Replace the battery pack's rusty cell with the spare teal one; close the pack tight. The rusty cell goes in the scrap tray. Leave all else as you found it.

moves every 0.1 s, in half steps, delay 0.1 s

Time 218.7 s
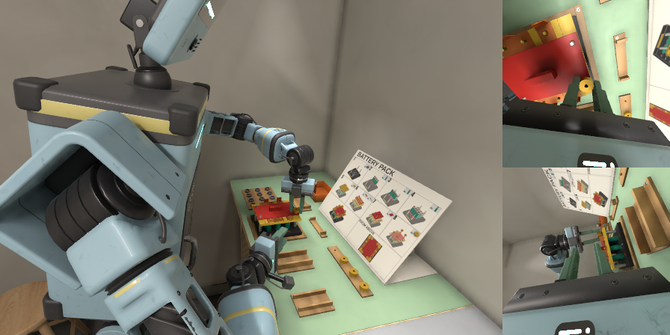C524 R522624414555500583499600501028e497607292 L541636461501600499591499458025e488570517

L500498500500610500500
L500498500500610500500
L500498500500610500500
L500498500500610500500
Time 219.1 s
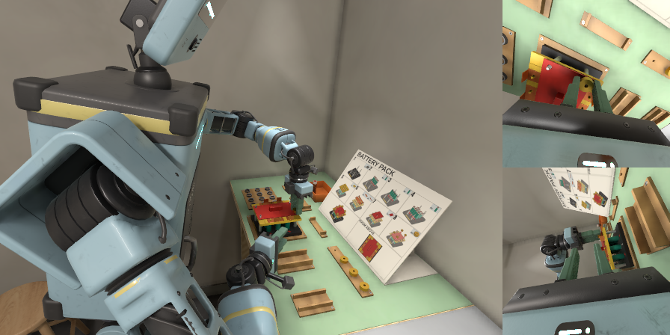C524 R522624414555500583499600501028e497607292 L541636461501600499531499405025e489568517

L500498500500610500500e506486501
L500498500501610498500
L500498500501610498500
L500498500500610500500
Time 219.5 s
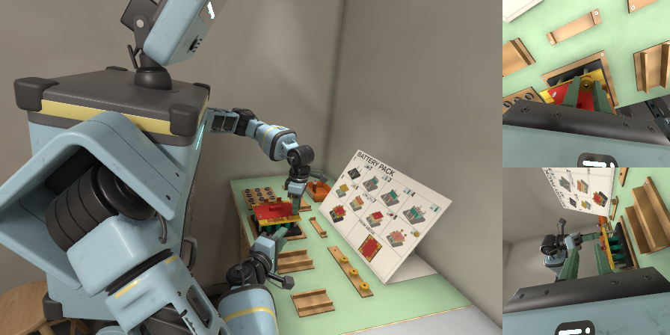C524 R522624414555500583499600501028e497607292 L541636461500600499451500413025e490566517

L500498500500608500500
L500498500500610500500e505486498
L500498500500610500500
L500498500500610500500
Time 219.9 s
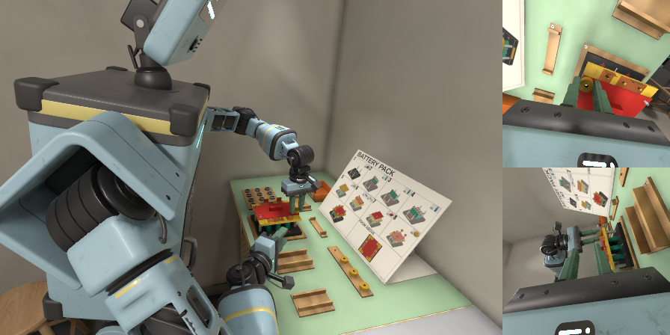C524 R522624414555500583499600501028e497607292 L541637461501600500403500477025e491564517

L500498500500610500500
L500498500500610500500
L500498500500610500500e505486498
L500498500500610500500
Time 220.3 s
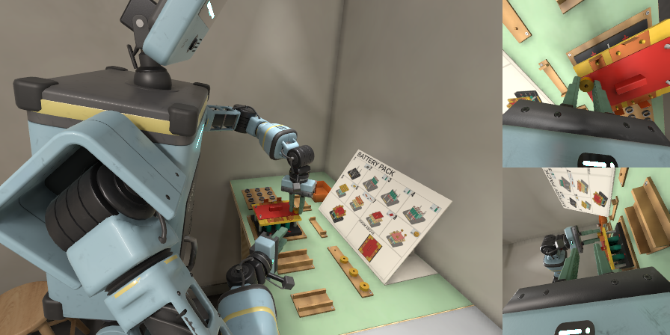C524 R522624414555500583499600501028e497607292 L541637461500600500417501556025e491562517

L500498500500608500500
L500498500500608500500
L500498500500608500500
L500498500500594500500
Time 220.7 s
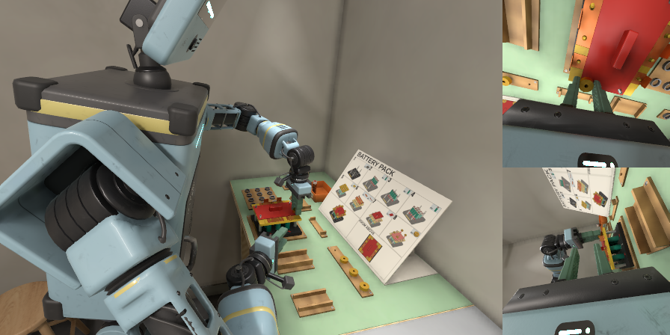C524 R522624414555500583499600501028e497607292 L541637461501600500485500599025e492560517

L500498500500576500500e504488500
L500498500500554500500
L500498500500534500500
L500498500500518500500
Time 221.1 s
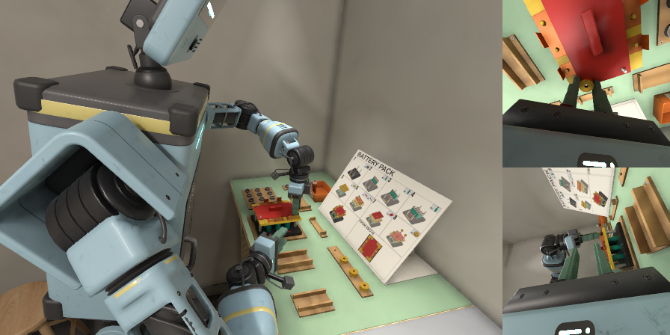C524 R522624414555500583499600501028e497607292 L541637461501600500542500591025e493559517

hold
hold
hold
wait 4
L500496500500512500500
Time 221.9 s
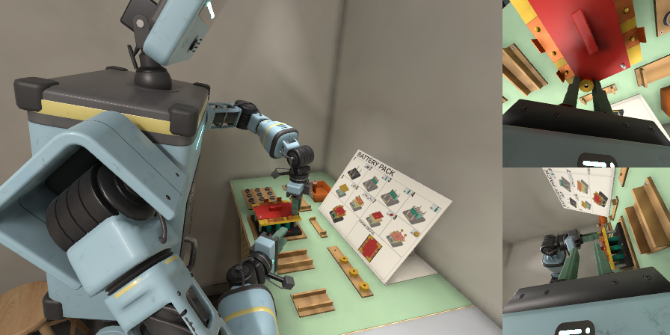C524 R522624414555500583499600501028e497607292 L541637461501600500548500587025e493559517

L500496500500522500500
L500496500500516500500
hold
hold
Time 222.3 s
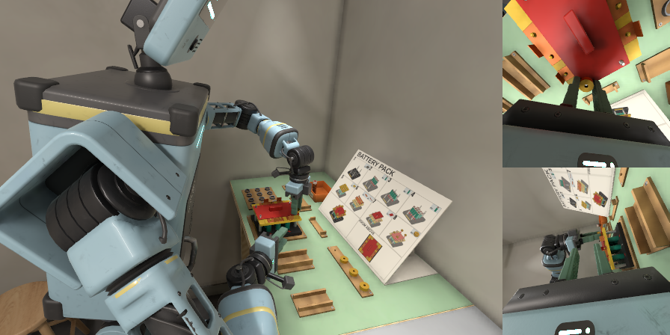C524 R522624414555500583499600501028e497607292 L541637461501600500557500582025e493558517

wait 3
L500494500
hold
hold
L500494500500512500500
L500494500500522500500
L500494500500518500500
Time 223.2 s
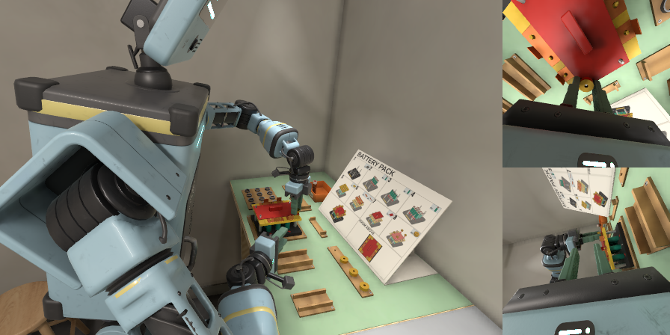C524 R522624414555500583499600501028e497607292 L541637461501600500561500579025e493558517

hold
hold
L500494500500502500510
L500496500500502500508
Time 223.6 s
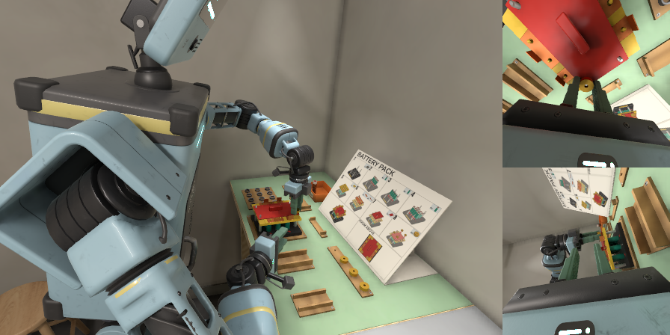C524 R522624414555500583499600501028e497607292 L542636461501600500565499576027e493558517

L498498499
L498484499500492500500
L502466496500482500500
L513466480500474500500
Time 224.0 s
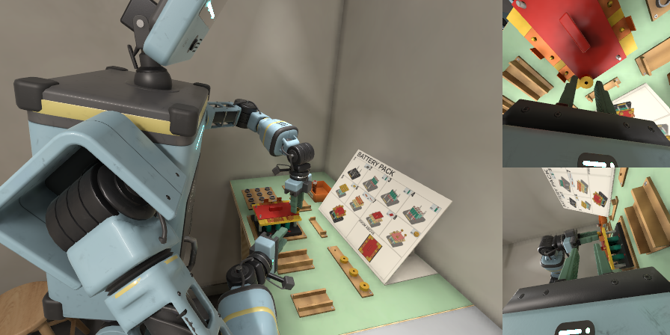C524 R522624414555500583499600501028e497607292 L542633461502600500562499579033e492557517

L529478459500468500500
L540490444500466500500
L544500437500464500503
L544508437500464500500
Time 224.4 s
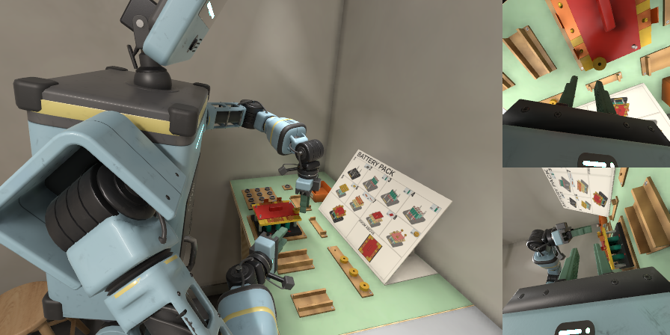C524 R522624414555500583499600501028e497607292 L548629451501600500541500591033e499557512

L544514437500466500500e549508440
L543522439500466500500
L545526440500466500500
L543528439500464500500
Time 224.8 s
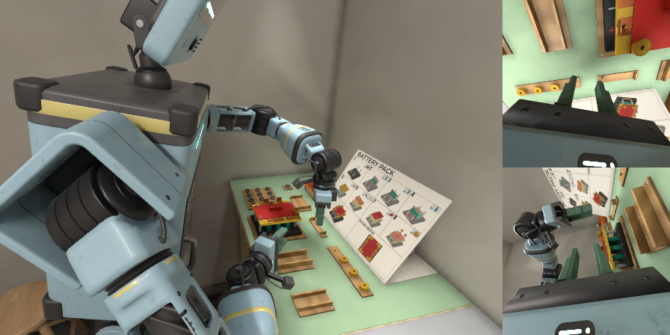C524 R522624414555500583499600501028e497607292 L558633438500600500516500599036e510559499

L542528441498464499500
L542530441499466497500
L541530443501466498503
L540532446501466498500
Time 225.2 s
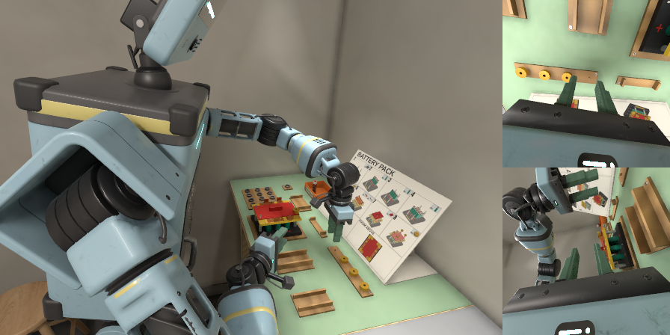C524 R522624414555500583499600501028e497607292 L567639425500600500489500599036e517565483

L532534456498466499500
L519532472498472499500
L509528487501482498500
L504518497501492498500
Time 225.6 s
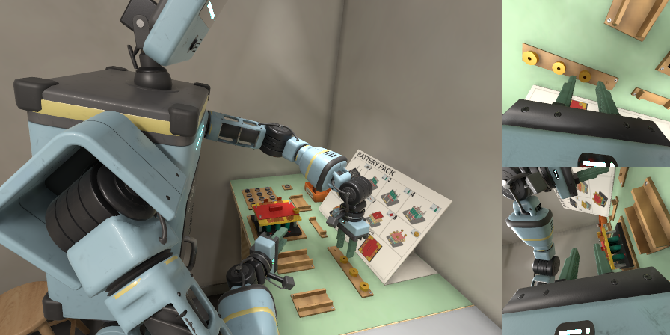C524 R522624414555500583499600501028e497607292 L573646417500600500466500594039e520570470

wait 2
L500500500500500500500
hold
L500502500
L500512500
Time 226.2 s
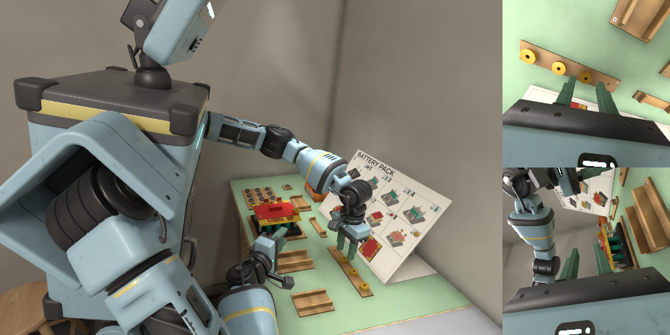C524 R522624414555500583499600501028e497607292 L573648417501600500464500593039e520571468

L501524498
L501530498
L501528498
L500516500
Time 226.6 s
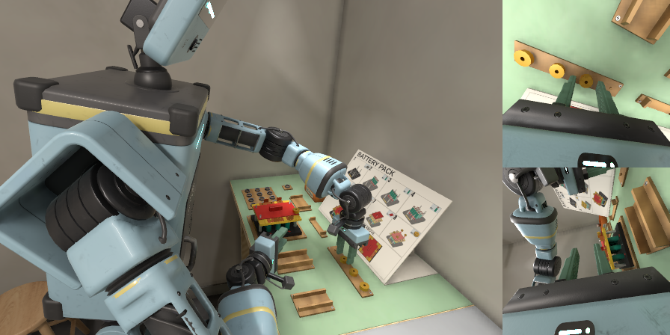C524 R522624414555500583499600501028e497607292 L573652416500600500464500593039e520573467

hold
hold
L500500500500500500477
hold
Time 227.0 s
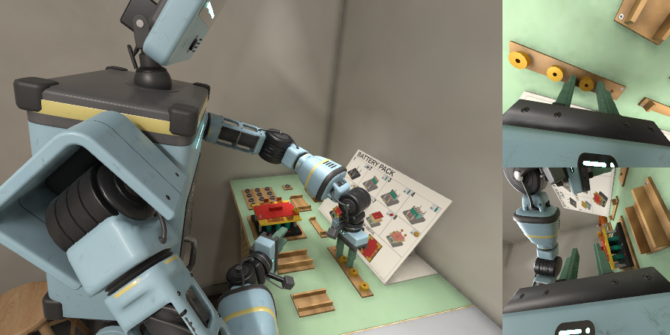C524 R522624414555500583499600501028e497607292 L573654416501600500464500593039e519574466

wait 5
L500502500
L500504500
hold
hold
L500484500500490500500
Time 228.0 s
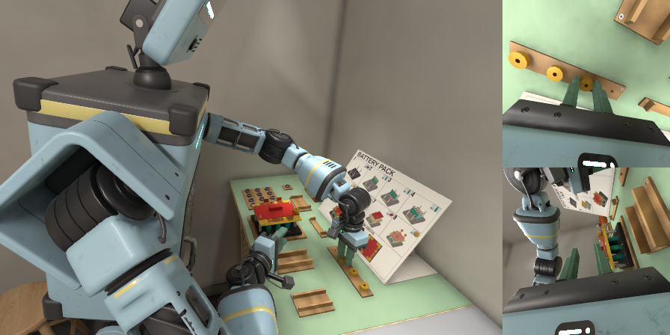C524 R522624414555500583499600501028e497607292 L573654416501600500464500593025e519574466

L496462503500480500500
L485446512500472500500
L469444524500466500500
L456450536500462500500
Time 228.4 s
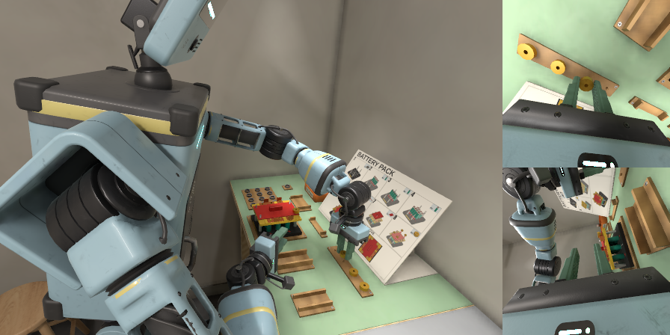C524 R522624414555500583499600501028e497607292 L572648417501600500452500588025e520571471

L445458544499462502500
L442464546499464502500
L441464548499464502500
L439462547499462502500
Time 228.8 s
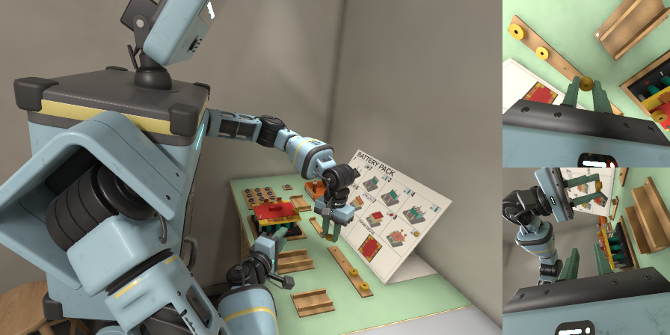C524 R522624414555500583499600501028e497607292 L561638426501600500430501571025e515566487

L439462547500462500500
L442464546502462501500
L441466548501462503500
L438472549499462502500
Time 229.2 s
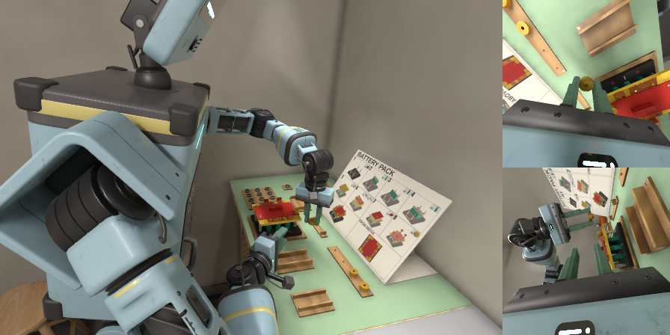C524 R522624414555500583499600501028e497607292 L548630436502600500413501549025e507562501

L438480549499464502500
L437488551499464502500
L435494552500462500500e441486553
L435498552502462501500
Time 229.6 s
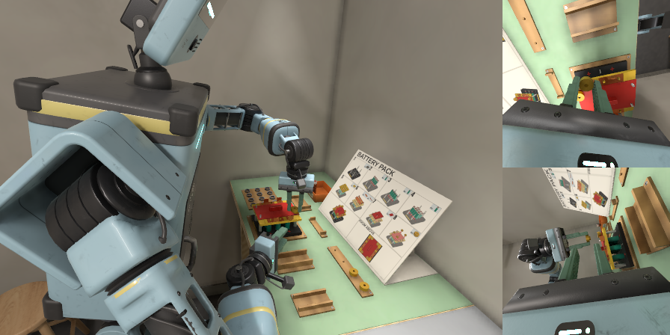C524 R522624414555500583499600501028e497607292 L535625447501600499403501522025e496560514

L435496552501464503500
L434498553499464502500
L434498553500464500500
L435498552500462500500
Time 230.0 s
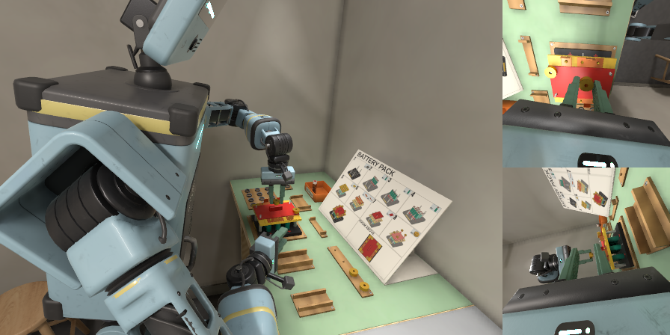C524 R522624414555500583499600501028e497607292 L520624459501600500400501494025e481558524

L438498549500464500500
L449498541500472500500
L464498531502472501500
L481500515501444503500
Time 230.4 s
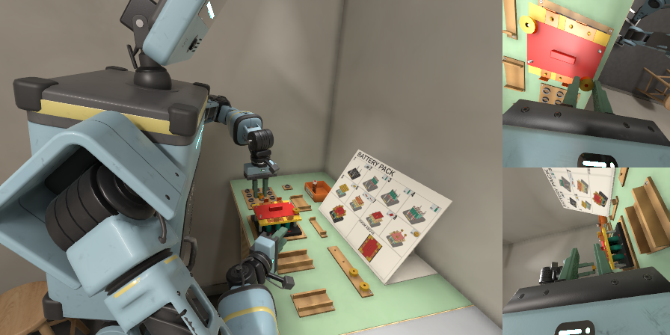C524 R522624414555500583499600501028e497607292 L507624469501600500405501469025e463555532

L495502504499412502500
L502502501500398500500
L500502500500394500500
L500500500500394500500e500496500
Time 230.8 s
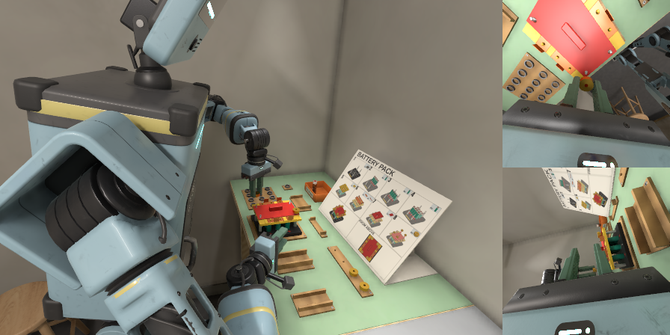C524 R522624414555500583499600501028e497607292 L505624471500600500437500422025e460555533

L500500500500394500500
L500502500500394500500
L500504500500394500500
L500500500500394500500
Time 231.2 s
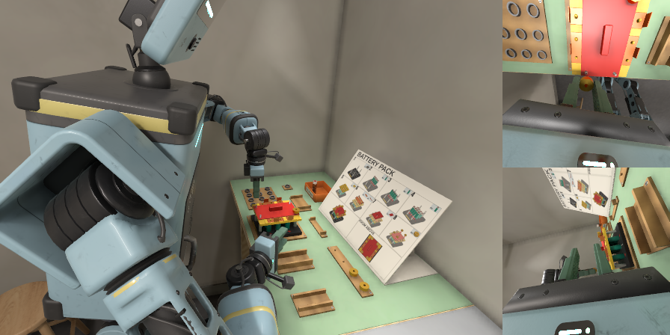C524 R522624414555500583499600501028e497607292 L505625471501600499512499401025e459555532

L500500500500394500500
L500502500500394500500
L500502500500394500500e503498499
L500502500500394500500
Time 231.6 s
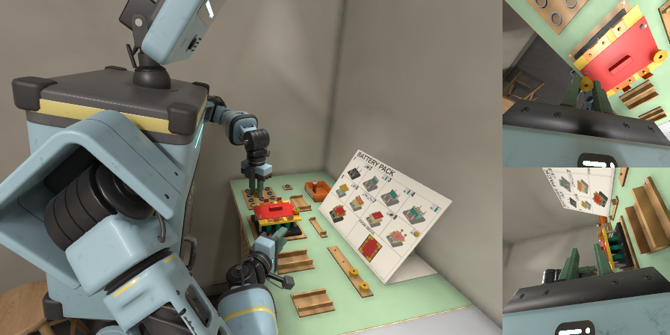C524 R522624414555500583499600501028e497607292 L505625471501600500580499439025e459556532

L500500500500400500500
L500500500500438500500
L500500500500478500500
hold
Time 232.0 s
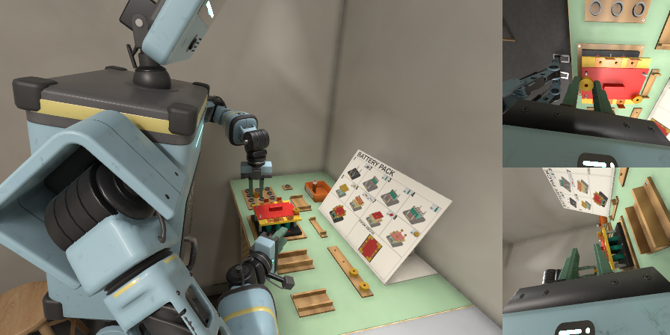C524 R522624414555500583499600501028e497607292 L505625471501600500600499501025e459556532

hold
L500522500
L501542498
L499542497
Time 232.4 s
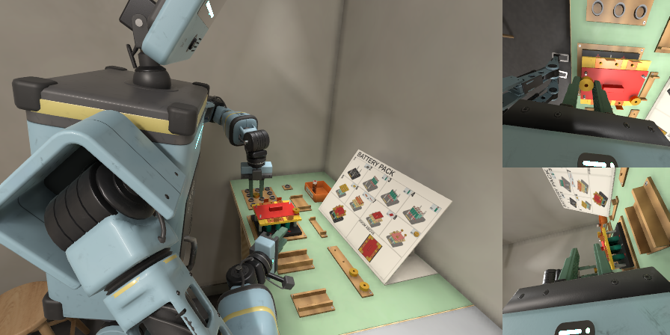C524 R522624414555500583499600501028e497607292 L505627471501600500600499503025e459556532

L501530498
L500522500
L498518499
L500512500
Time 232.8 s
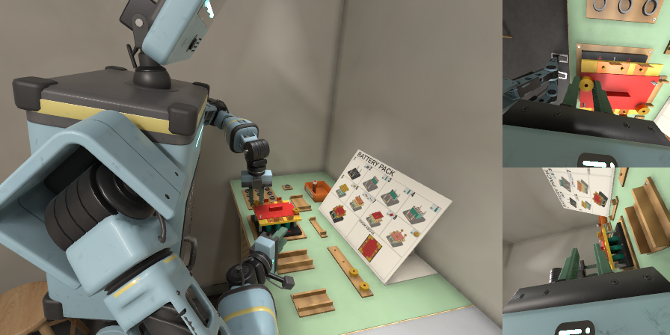C524 R522624414555500583499600501028e497607292 L505634471501600500600499503025e461559532

hold
hold
L500504500500546500500
L500504500500592500500e504494500
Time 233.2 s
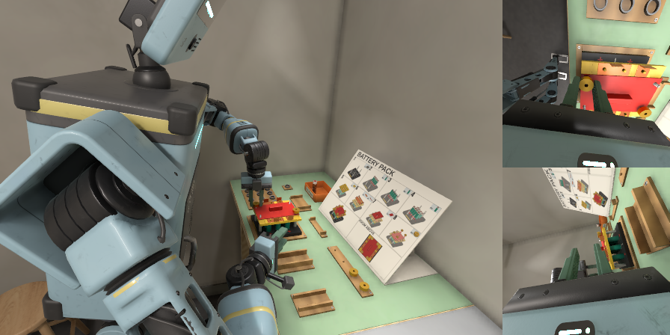C524 R522624414555500583499600501028e497607292 L505635471501600500600499503025e461559531

L500504500500608500500
L500504500500610500500
L500504500500610500500
L500504500500610500500
